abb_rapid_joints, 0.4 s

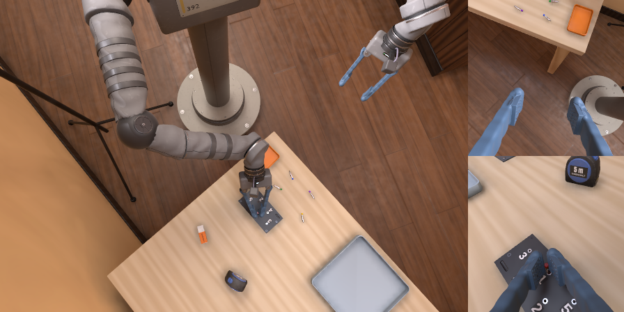R joints 85 9 -120 82 55 -81 -44, 701 -46 44, 77 -15 -62, -19 -98 0, 5. L joints 42 78 -27 124 129 -102 18, 441 328 246, 24 -34 -91, -82 -57 0, 60. Camera 637 -112 1053, -14 5 -99, 32 95 0
T_ROB_R: MoveAbsJ [85.5,9.4,-120.1,82.5,54.9,-80.6,-43.6], vmax, fine, tool0;
T_ROB_R: g_MoveTo 4.5;
T_ROB_L: MoveAbsJ [42.4,77.6,-26.8,123.6,128.8,-102.0,18.4], vmax, fine, tool0;
T_ROB_L: g_MoveTo 60.0;

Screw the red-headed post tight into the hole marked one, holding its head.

T_ROB_R: MoveAbsJ [78.7,-8.6,-114.4,51.5,78.6,-104.9,-28.2], vmax, fine, tool0;
T_ROB_R: g_MoveTo 0.0;
T_ROB_L: MoveAbsJ [42.4,77.6,-26.8,123.5,128.8,-101.9,18.2], vmax, fine, tool0;
